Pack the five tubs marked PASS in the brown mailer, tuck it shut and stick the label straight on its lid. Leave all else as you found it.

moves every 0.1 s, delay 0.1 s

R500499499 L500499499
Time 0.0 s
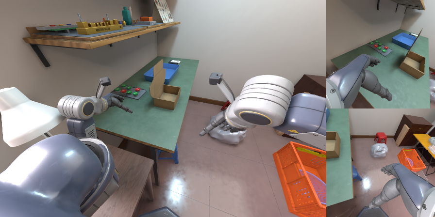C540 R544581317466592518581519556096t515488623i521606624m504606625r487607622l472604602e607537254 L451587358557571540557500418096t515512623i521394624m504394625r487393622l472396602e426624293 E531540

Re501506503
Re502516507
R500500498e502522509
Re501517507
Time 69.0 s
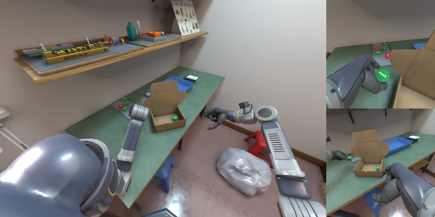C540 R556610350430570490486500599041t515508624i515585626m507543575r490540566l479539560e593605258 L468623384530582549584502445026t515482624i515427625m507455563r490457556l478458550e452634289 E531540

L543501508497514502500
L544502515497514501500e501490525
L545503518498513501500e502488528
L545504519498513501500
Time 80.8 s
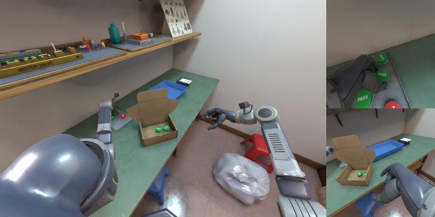C540 R556610350430570490486500599041t515508624i515585626m507543575r490540566l479539560e593605257 L401651416522591536585500447025t515481624i514426625m506457567r490460559l479460553e433619308 E531540

L501466498m500500497r500499498l500499498
L505464491500503500500
L509470483500507499500
L515479472500511499500m500499499r499499499e496510484
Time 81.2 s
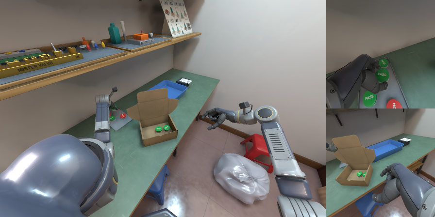C540 R556610350430570490486500599041t515508624i515585626m507543575r490540566l479539560e593605257 L403637413524591535582500443025t515481624i514426625m506457564r491459557l478459552e431619308 E531540

L520486463500515499500
L524491458500518499500
L525491457500519499500
L525492457500519499500
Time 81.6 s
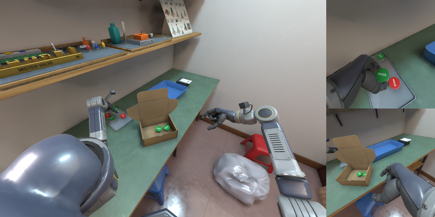C540 R556610350430570490486500599041t515508624i515585626m507543575r490540566l479539560e593605257 L413632395533590528565500424025t515481624i514426625m506456563r490458556l478459551e433626296 E531540

L525492457500519498500
L525492457499519498500
L525492458499520499500
L528491459500520499500
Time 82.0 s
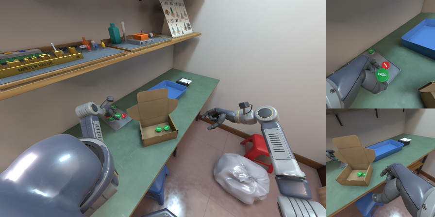C540 R556610350430570490486500599041t515508624i515585626m507543575r490540566l479539560e593605258 L424629377541590517541499409025t515481624i514426625m506456563r490458556l478459551e436631287 E531540

L531491459500519498500e505506484
L534491461499519498500
L537491465499519499500
L541492472500519499500
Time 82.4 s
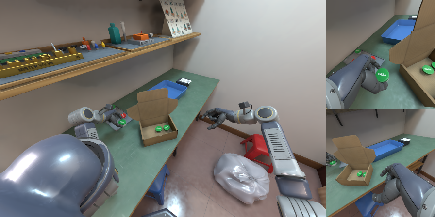C540 R556610350430570490486500599041t515508624i515585626m507543575r490540566l479539560e593605258 L439625360545589505514499401025t515481624i514426625m506456563r490458556l478459551e440634281 E531540

L544495480500519498500
L546498490499519498500
L547500499499519498500
L547502505500519499500
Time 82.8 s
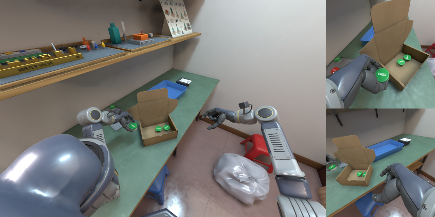C540 R556610350430570490486500599041t515508624i515585626m507543575r490540566l479539560e593605258 L459624355546588491485498401025t515481624i514426625m506456563r490458556l478459551e442634282 E531540

L547502507500518499500
L548502507500518498500t500485497m500499499r500499499
L548503507501518498500e497494518
L548502507501518499500e497492521
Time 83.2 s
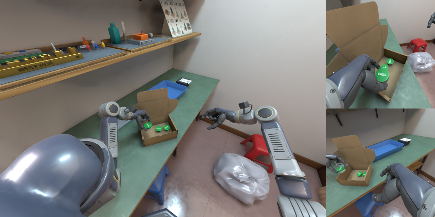C540 R556610350430570490486500599041t515508624i515585626m507543575r490540566l479539560e593605258 L481625358543588478457499410026t514481624i514426625m506455563r490458556l478459551e441632289 E531540

L548502507500518499500
L547502507500517498500
L542502506501515498500
L526501503501510499500
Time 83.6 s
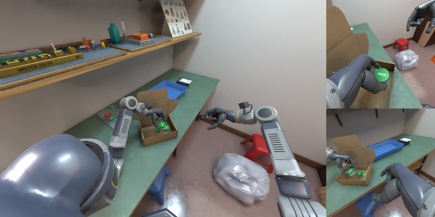C540 R556610350430570490486500599041t515508624i515585626m507543575r490540566l479539560e593605257 L501626361537587467435499424026t514481624i514426625m506455562r490457556l478459551e442628300 E531540

L510500501
L502499500
L500499499501500500500
hold
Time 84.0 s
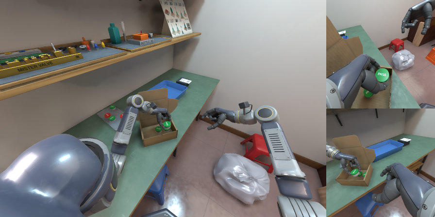C540 R556610350430570490486500599041t515508624i515585626m507543575r490540566l479539560e593605257 L503626361536587467432500427026t514481624i514426625m506455562r490457556l478459551e443627302 E531540

hold
hold
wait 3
L499515499
L499530499
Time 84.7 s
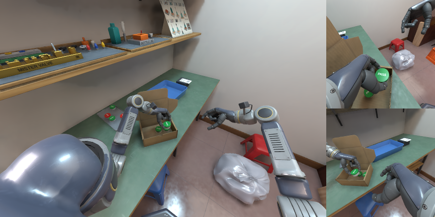C540 R556610350430570490486500599041t515508624i515585626m507543575r490540566l479539560e593605257 L503627361536587467432500427026t514481624i514426625m506455562r490457556l478459551e443628300 E531540

L500535498
L500534499
L500531499
L500526499
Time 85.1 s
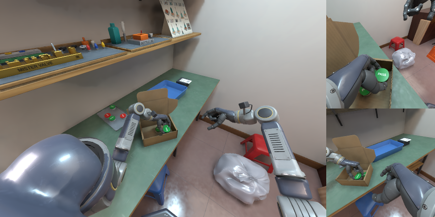C540 R556610350430570490486500599041t515508624i515585626m507543575r490540566l479539560e593605258 L503643361536587466432500427026t514481624i514426625m506455562r490457556l478459551e446632293 E531540

L500519499
L500513499t502489498i502511498
L500506499t501496500i501504500
Lt500501500i500499500
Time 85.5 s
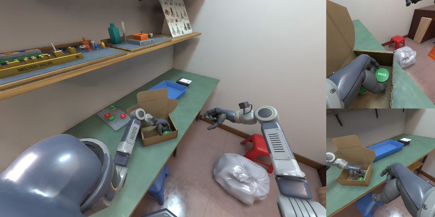C540 R556610350430570490486500599041t515508624i515585626m507543575r490540566l479539560e593605257 L503651361536587467432500427026t514481624i515426625m506455562r490457556l478459551e447633290 E531540

Lt499502500i499498500
Lt499503500i499497500
Lt500504500i500496500
Lt501504500i501495500m500501505r500500503l500501502
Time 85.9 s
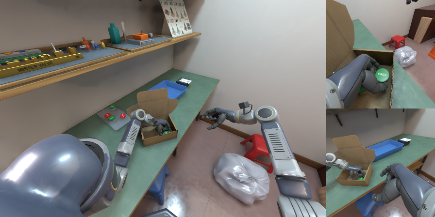C540 R556610350430570490486500599041t515508624i515585626m507543575r490540566l479539560e593605258 L503651361536587467432500427030t514484624i514424625m506455562r490457556l478459551e447633290 E531540

Lm500502507r500501504l500502505
Lm500501508r500502507l500501504
Lm500500507r500501504
Lm500500505r500499504l501500502
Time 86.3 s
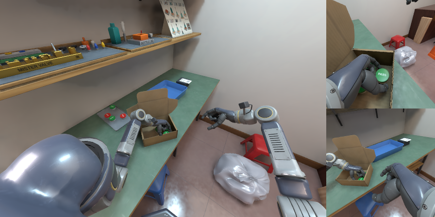C540 R556610350430570490486500599041t515508624i515585626m507543575r490540566l479539560e593605258 L503651361536587467432500427035t515487624i515419625m506457570r490459561l478460555e447633290 E531540

Lr500500502
Lr500500502l500500502
Ll500500502
Lr500500502
L500496499r500501501
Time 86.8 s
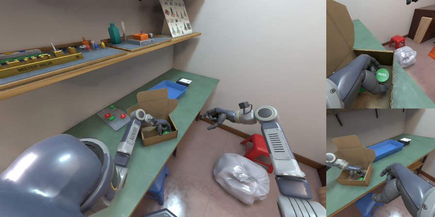C540 R556610350430570490486500599041t515508624i515585626m507543575r490540566l479539560e593605258 L503651361536587467432500427035t515487624i515419625m506457574r490459565l478460558e447633290 E531540

L500480499r500501501e494496508
L500463499l501501501
L499457498
L496458497500499500500t501504500i500496500
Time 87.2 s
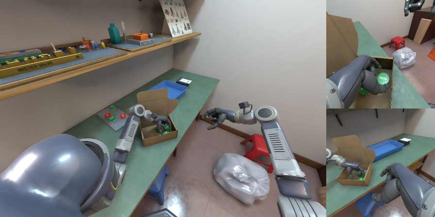C540 R556610350430570490486500599041t515508624i515585626m507543575r490540566l479539560e593605257 L503640361536587467432500427035t515487624i515419625m506457574r490460566l479461559e445631294 E531540

L483468495500495500500
L467480492500491500500t500504500
L453491489500488501500
L445497488500486502500
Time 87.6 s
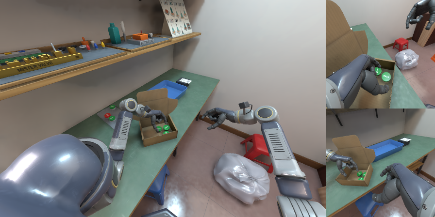C540 R556610350430570490486500599041t515508624i515585626m507543575r490540566l479539560e593605257 L490628359539588472442500418041t515491624i515415625m506457574r490460566l479461560e442631293 E531540

L442499487500485502500
L442499487500485502500
L442499487500485502500
L442500488500485502500e495502485
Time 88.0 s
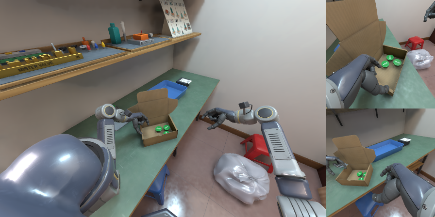C540 R556610350430570490486500599041t515508624i515585626m507543575r490540566l479539560e593605258 L464628354543589483463499407041t515492624i515415625m506457574r490460566l479461560e442634283 E531540

L444501494500485502500e492500491
L447502501500486502500e490498498
L451504510500488502500e487495504
L454505519501489501500e484493508
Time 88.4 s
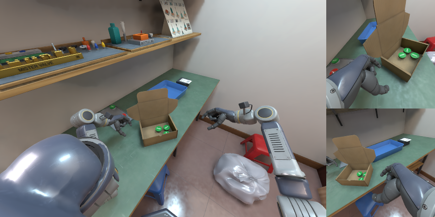C540 R556610350430570490486500599041t515508624i515585626m507543575r490540566l479539560e593605258 L440629355544590492484499401041t515492624i515415625m506457574r490460566l479461560e437633281 E531540

L458507529501490501500
L461509536500491501500
L462510541501492502500
L463510543501492502500
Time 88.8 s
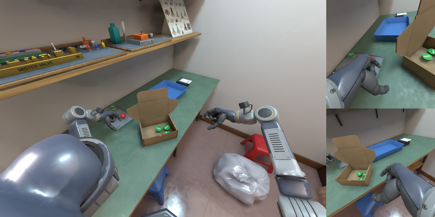C540 R556610350430570490486500599041t515508624i515585626m507543575r490540566l479539560e593605258 L422633370543590498498499400041t515492624i515415625m506457574r490460566l479461560e429628289 E531540

L464510543501492502500
L465510543501492501500
L466510542501492501500
L468509538501493502500e485475523
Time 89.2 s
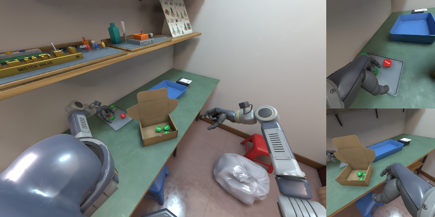C540 R556610350430570490486500599041t515508624i515585626m507543575r490540566l479539560e593605258 L406638390543590503510499400041t515492624i515415625m506457574r490460566l479461560e422618300 E531540

L480505524501495502500
L493501509
L500499502
hold
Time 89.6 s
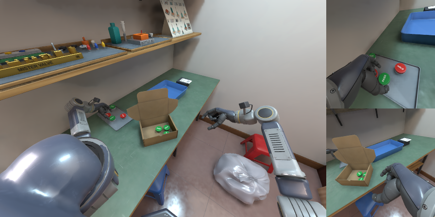C540 R556610350430570490486500599041t515508624i515585626m507543575r490540566l479539560e593605257 L400640396541591505514500401041t515492624i515415625m506457574r490460566l479461560e419613304 E531540

L501499499
hold
L500501499500499500500
L501507500501496498500
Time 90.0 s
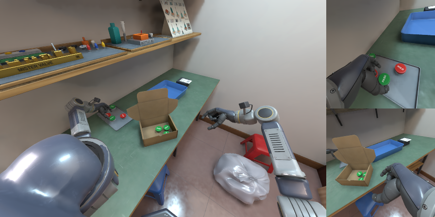C540 R556610350430570490486500599041t515508624i515585626m507543575r490540566l479539560e593605257 L400640397541591506514500401041t515492624i515415625m506457574r490460566l479461560e419614304 E531540

L501513501501493497500
L501517500500494498500
L501517499500496499500t500497500i500503500
L501516499t500494500i500505500
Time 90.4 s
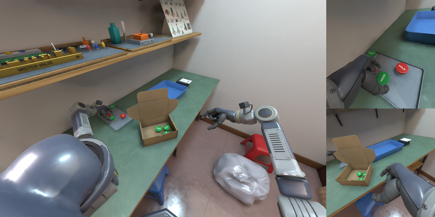C540 R556610350430570490486500599041t515508624i515585626m507543575r490540566l479539560e593605257 L400647397543590510523500403041t515491624i515415625m506457574r490460566l479461560e422617302 E531540

L500513499t500497500i500503500
L500507498t500495500i500504500
Lt500501500i500499500
Lt500501500i500499500
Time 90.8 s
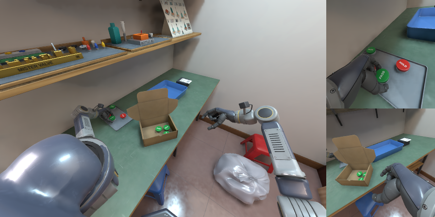C540 R556610350430570490486500599041t515508624i515585626m507543575r490540566l479539560e593605257 L400651397543590510523500403034t515487624i515419625m506457574r490460566l479461560e423618301 E531540

Lt500497500i500504500
hold
Lt500495500
Lt500496500i500505500
Lt500496500i500505500
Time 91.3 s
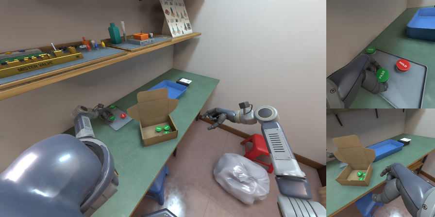C540 R556610350430570490486500599041t515508624i515585626m507543575r490540566l479539560e593605257 L400651397543590510523500403028t515483624i515424625m506457574r490460566l479461560e423618301 E531540

Lt500496500
Li500504499
Lt501491498i501509498m500500497r500500497l500500498
Lt501486497i501514497
Lm500500497r500500497l501500497
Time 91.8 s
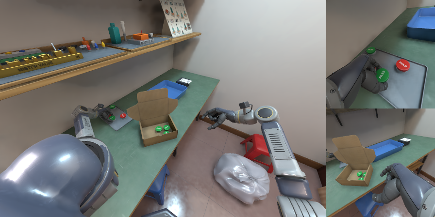C540 R556610350430570490486500599041t515508624i515585626m507543575r490540566l479539560e593605257 L400651397543590510523500403026t515482624i515426625m506457572r490460564l479461559e423618301 E531540

Lt501485498i502514498m500500497r500500497l501499497
Lt501486498m500500497r500500497
Lm500500497r500500497l500500498
Li501515497m500500497r500500497l500500498
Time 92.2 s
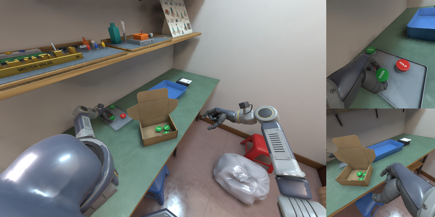C540 R556610350430570490486500599041t515508624i515585626m507543575r490540566l479539560e593605257 L400651397543590510523500403025t515481624i516426626m506457569r490460561l479460555e423618301 E531540

hold
L501498499m500500497r500499497l500499498
hold
hold
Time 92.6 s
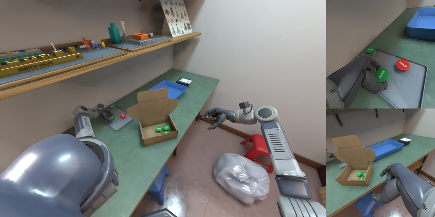C540 R556610350430570490486500599041t515508624i515585626m507543575r490540566l479539560e593605257 L400651397543590510523500403025t515481624i515426625m506456565r490460558l479460553e423618301 E531540

Lm500499498r499499499l500499499
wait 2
L500482499m500499499r500499499l500499499
L501465498
L506462493500501500500
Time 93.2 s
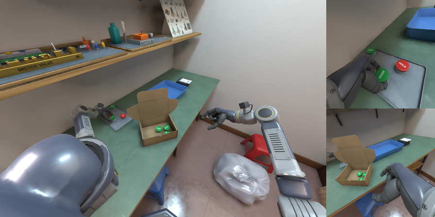C540 R556610350430570490486500599041t515508624i515585626m507543575r490540566l479539560e593605257 L401646397543590510523500403026t515481624i515426625m506455563r490458556l478458551e422617302 E531540

L514467486500502500500
L526476475500504501500
L536483465500506502500e512519478
L541486460500506503500e514520476
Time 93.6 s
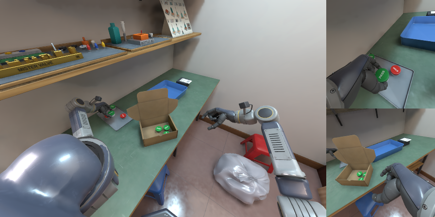C540 R556610350430570490486500599041t515508624i515585626m507543575r490540566l479539560e593605257 L407634391542590509520500402026t515481624i515426625m506455562r490458556l478458551e423620299 E531540

L541486459500506503500
L542487459500507502500
L543488459500507502500
L542488459499507502500
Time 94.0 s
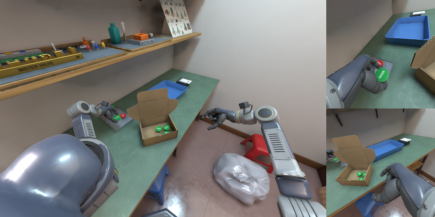C540 R556610350430570490486500599041t515508624i515585626m507543575r490540566l479539560e593605258 L425628374538592506511502401026t515481624i515426625m506455562r490458556l478458551e431629289 E531540

L542487460499507502500
L543489466499508502500
L544492473500508503500
L544496484500508503500
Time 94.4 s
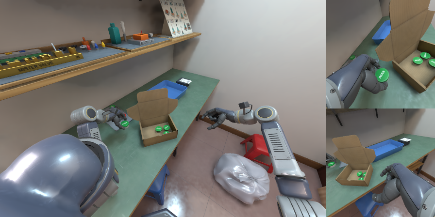C540 R556610350430570490486500599041t515508624i515585626m507543575r490540566l479539560e593605258 L446623356534594502500502400026t515481624i515426625m506455562r490458556l478458551e441634281 E531540

L544499496499508503500e503501502
L544503508499509503500
L544505517500509503500
L543507521500509504500
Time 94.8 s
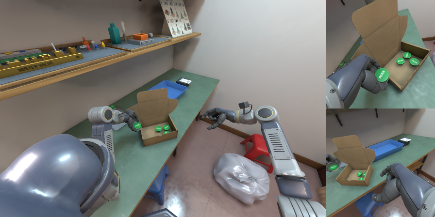C540 R556610350430570490486500599041t515508624i515585626m507543575r490540566l479539560e593605258 L465624356529596497487501401026t515481624i515426625m506455562r490458556l478458551e442634284 E531540

L539507521501508504500
L525504513501505502500
L510501505
L502499501
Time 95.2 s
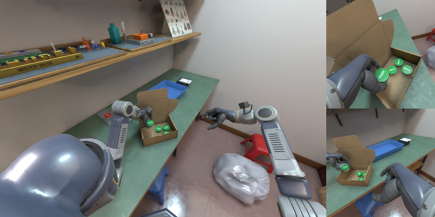C540 R556610350430570490486500599041t515508624i515585626m507543575r490540566l479539560e592605257 L478626363524597494477500403026t515481624i515426625m506455562r490458556l478458551e442632290 E531540

L500499499
hold
hold
hold
hold
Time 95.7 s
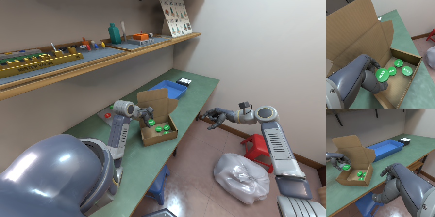C540 R556610350430570490486500599041t515508624i515585626m507543575r490540566l479539560e593605258 L479626364524597495477500403026t515481624i515426625m506455562r490458556l478458551e442632290 E531540

hold
L499500498
hold
L500499499
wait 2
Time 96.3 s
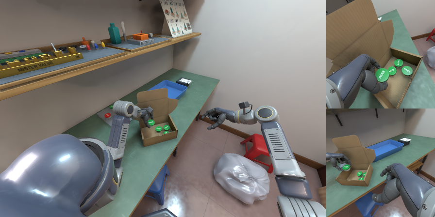C540 R556610350430570490486500599041t515508624i515585626m507543575r490540566l479539560e593605258 L479626364524597495477500403026t515481624i515426625m506455562r490458556l478458551e442632290 E531540

L500515499
L500530499
L501535499500501500500
L501534499
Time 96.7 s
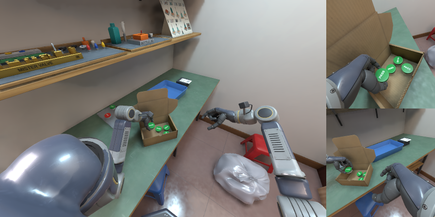C540 R556610350430570490486500599041t515508624i515585626m507543575r490540566l479539560e593605258 L479637364524597494477500403026t515481624i515426625m506455562r490458556l478458551e446635282 E531540

L500530499
L500525499t500486498r500499500
L500519499
L500513498t500489498i502511498
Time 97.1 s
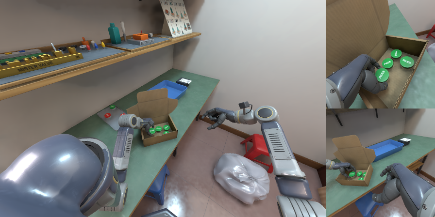C540 R556610350430570490486500599041t515508624i515585626m507543575r490540566l479539560e593605258 L479649364524597494476500403026t514481624i515426625m506455562r490457556l478458551e451637275 E531540

L500506499t501496500i501504500
Lt501501500i500499500r500501500
L500499499t501502500i499498500
Lt500503500i499497500
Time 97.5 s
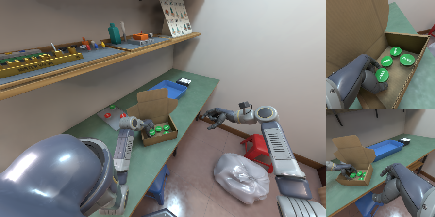C540 R556610350430570490486500599041t515508624i515585626m507543575r490540566l479539560e593605258 L479651364524597494476500403029t515483624i515424626m506455562r490458556l478458551e452637274 E531540

Lt500504500i500496500
Lt500504500i500495500m500501505r500501504l500502504
Lm500502507l500501503
Li500498500m500501508r500501507l501502506
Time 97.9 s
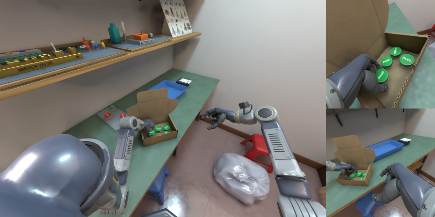C540 R556610350430570490486500599041t515508624i515585626m507543575r490540566l479539560e593605258 L479651364524597494476500403035t515487624i515419626m506456566r490459559l478460554e452637274 E531540

Lm500501507r500501505l501500503
Lm500500505r500501504l500500503
Lr500500502l500500502
Lr500500502
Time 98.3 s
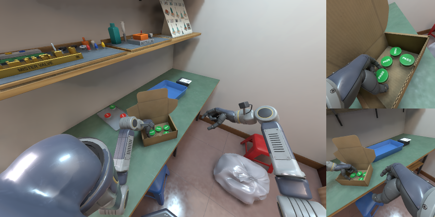C540 R556610350430570490486500599041t515508624i515585626m507543575r490540566l479539560e593605258 L479651364524597494476500403035t515488624i515419626m506457574r490460565l478460558e452637274 E531540

Lm500500501
Ll500500501
L500496499r500500501
L500480499l501501501
L499464499e483494522
L498457498500499500500
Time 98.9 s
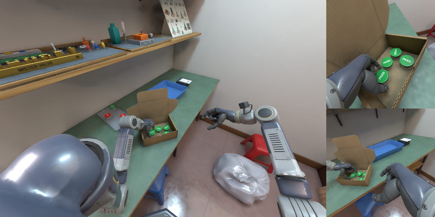C540 R556610350430570490486500599041t515508624i515585626m507543575r490540566l479539560e593605258 L479645364524597494476500403035t515488624i515419626m506457574r490460566l479461559e448636279 E531540

L496459497500498500500t500504500i500496500
L487468493501495498500
L477479489502491497500
L467489485502487496500
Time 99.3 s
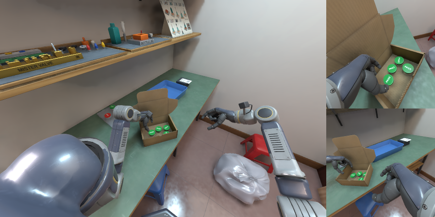C540 R556610350430570490486500599041t515508624i515585626m507543575r490540566l479539560e593605257 L475629362526596497483502402040t514491624i515416626m506457574r490460566l479461559e444635283 E531540

L460495482503484495500
L458498482503483495500
L458499485503483495500
L456500494503483495500
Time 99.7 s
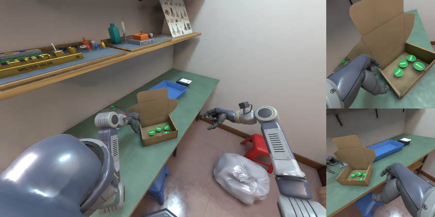C540 R556610350430570490486500599041t515508624i515585626m507543575r490540566l479539560e593605258 L458627356533594509508507401041t514491624i515415626m506457574r490460566l479461559e451637272 E531540

L454501504503483496500
L454504516502483496500
L455505526503483495500
L459506533503483495500
